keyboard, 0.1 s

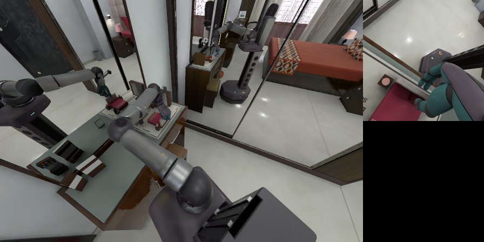R -133 658 630, -32 94 16, 83 35 -43, 25, tips 14 26 124, 23 66 125, 6 66 125, -10 40 62, -21 39 55. Base. Head -38 48. Camera 775, 0 75 66, 100 0 0

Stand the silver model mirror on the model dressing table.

> a6 r6 s12 k1 l1 x1 thumb 1 3 -1 middle 0 -1 0 ring 0 0 1
